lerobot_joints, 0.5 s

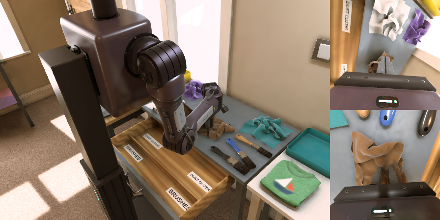R joints 5 -2 -18 85 -38 -91 -42, 432 -57 825, 0 0 -100, -99 -14 0, 20. L joints 71 41 -100 133 -84 -52 106, 354 124 970, 44 -1 -90, 87 26 42, 2. Torso joints 846. Base. Camera -241 -683 1613, 45 67 -59, 78 -61 -10
{"right_j1.pos": 5.0, "right_j2.pos": -1.9, "right_j3.pos": -18.1, "right_j4.pos": 85.4, "right_j5.pos": -38.1, "right_j6.pos": -90.8, "right_j7.pos": -41.6, "right_grip.pos": 18, "left_j1.pos": 71.2, "left_j2.pos": 40.8, "left_j3.pos": -100.0, "left_j4.pos": 132.6, "left_j5.pos": -83.5, "left_j6.pos": -51.6, "left_j7.pos": 106.5, "left_grip.pos": 2, "t1.pos": 846.4, "forward.pos": 0.0, "left.pos": 0.0, "turn_left.pos": 0.0}

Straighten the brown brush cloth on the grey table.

{"right_j1.pos": 5.1, "right_j2.pos": -2.0, "right_j3.pos": -18.0, "right_j4.pos": 85.4, "right_j5.pos": -38.1, "right_j6.pos": -90.9, "right_j7.pos": -41.6, "right_grip.pos": 9, "left_j1.pos": 71.2, "left_j2.pos": 40.8, "left_j3.pos": -100.0, "left_j4.pos": 132.6, "left_j5.pos": -83.6, "left_j6.pos": -51.6, "left_j7.pos": 106.6, "left_grip.pos": 3, "t1.pos": 846.4, "forward.pos": 0.1, "left.pos": 0.0, "turn_left.pos": 0.0}
